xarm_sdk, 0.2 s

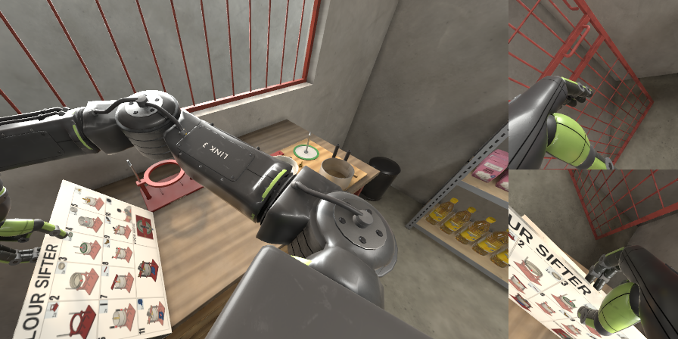R 540 -1 256, -16 -44 -88, 29 83 -47, 30, tips 15 25 124, 24 71 125, 6 69 125, -10 40 61, -22 39 56. L 375 345 415, 1 0 -100, -98 -17 -1, 96, tips 15 12 123, 21 -106 124, 4 -106 125, -13 -107 122, -28 -104 102. Base. Head -58 42. Camera 68 -68 643, 39 -63 -67, -85 -53 0
right.set_servo_cartesian([540.0, -0.9, 255.7, -151.7, -0.4, 160.4])
right.set_gripper_position(268)
right.move_thumb(15.1, 25.0, 124.3)
right.move_index(24.1, 71.1, 125.5)
right.move_middle(6.4, 69.5, 125.3)
right.move_ring(-10.0, 40.2, 61.4)
right.move_little(-21.5, 39.1, 56.2)
left.set_servo_cartesian([375.1, 345.4, 414.8, -179.3, -0.3, -80.0])
left.set_gripper_position(850)
left.move_thumb(15.0, 12.0, 123.1)
left.move_index(21.1, -105.7, 124.2)
left.move_middle(4.0, -106.2, 125.3)
left.move_ring(-12.6, -106.9, 121.5)
left.move_little(-28.2, -104.4, 102.2)
base.move(0.0, 0.0, 0.0)
head.move(-58.0, 42.0)

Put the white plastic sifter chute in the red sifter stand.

right.set_servo_cartesian([540.5, -0.2, 257.6, -151.7, -0.4, 160.4])
right.set_gripper_position(250)
right.move_thumb(15.0, 25.2, 124.3)
right.move_index(23.3, 68.2, 125.6)
right.move_middle(6.0, 67.9, 124.9)
right.move_ring(-10.0, 40.2, 63.0)
right.move_little(-21.6, 39.1, 58.1)
left.set_servo_cartesian([375.4, 345.5, 414.6, -179.4, -0.2, -79.9])
base.move(-0.1, -0.1, 0.0)
head.move(-57.8, 42.0)
